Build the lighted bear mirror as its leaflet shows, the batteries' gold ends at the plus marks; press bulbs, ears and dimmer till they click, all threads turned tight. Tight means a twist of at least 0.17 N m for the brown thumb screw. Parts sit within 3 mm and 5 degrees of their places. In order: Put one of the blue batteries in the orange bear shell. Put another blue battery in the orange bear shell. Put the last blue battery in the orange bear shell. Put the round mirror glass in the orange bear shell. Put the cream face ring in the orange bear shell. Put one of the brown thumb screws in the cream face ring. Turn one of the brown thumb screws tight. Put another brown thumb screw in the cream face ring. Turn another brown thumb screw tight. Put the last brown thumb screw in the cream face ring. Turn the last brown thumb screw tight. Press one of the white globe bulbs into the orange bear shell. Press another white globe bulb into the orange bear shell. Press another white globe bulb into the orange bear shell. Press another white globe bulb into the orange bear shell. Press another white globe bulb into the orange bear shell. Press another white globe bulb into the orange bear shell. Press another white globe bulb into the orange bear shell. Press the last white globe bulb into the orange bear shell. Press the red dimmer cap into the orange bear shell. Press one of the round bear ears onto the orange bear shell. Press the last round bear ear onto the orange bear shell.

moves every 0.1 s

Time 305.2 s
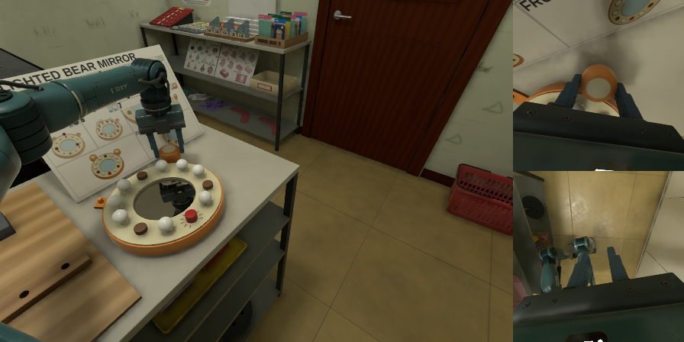C539 R597576274500600500594500465030e634532209 L440600393500600500593500536056e418541322 E517539

L500506500
L500506500
L501505500
L501505500
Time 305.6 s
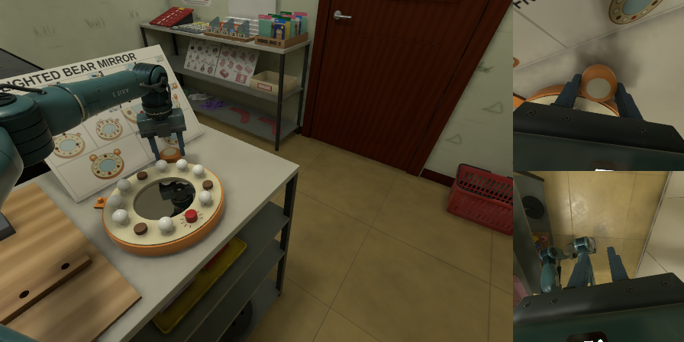C539 R597576274500600500594500465030e634532209 L440603393501600500593500536056e418542322 E517539

L500505500
L500505500
L500504500
hold
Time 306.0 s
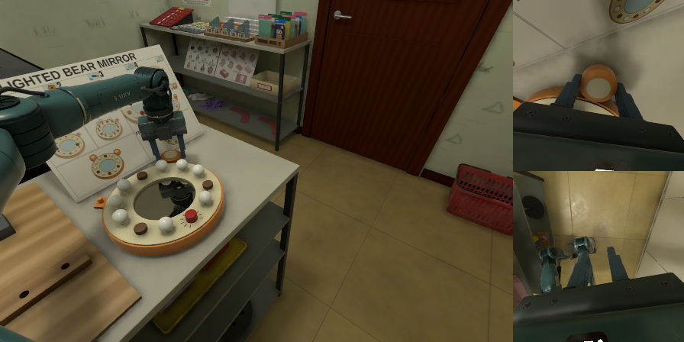C539 R597576274500600500594500465030e634532209 L440605393500600500593500536056e418543322 E517539

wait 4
L499500500
hold
hold
L500504499
L500509499
L500513500
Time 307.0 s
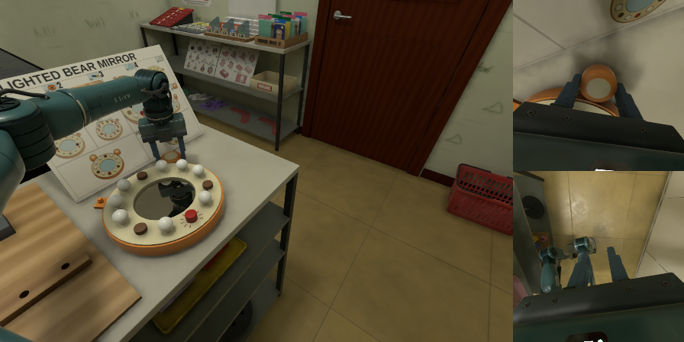C539 R597576274500600500594500465030e634532210 L440606393501600500593499536056e418543322 E517539

L499516500500500500500
L499517500
L499515499
L499507499
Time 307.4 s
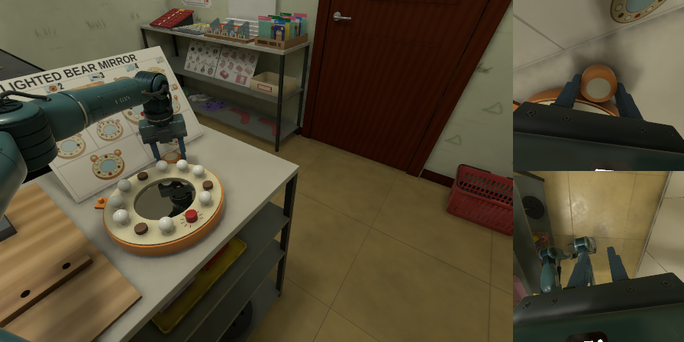C539 R597576274500600500594500465030e634532210 L440606394501600501593499536056e418544323 E517539

L499498499e499493501
L499496499e499493500
hold
hold
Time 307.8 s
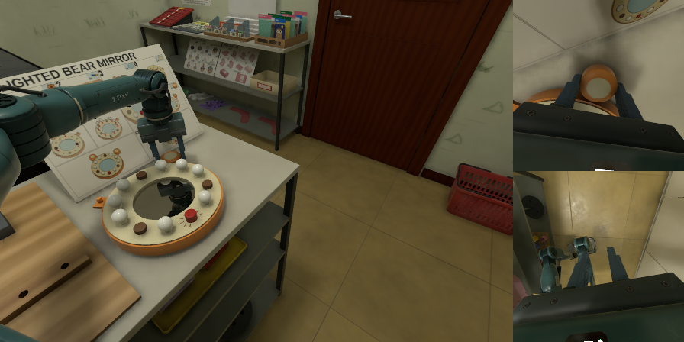C539 R597576274500600500594500465030e634532209 L440606393501600501593499537056e417542322 E517539

hold
L500499500
L499502500500500500513
hold
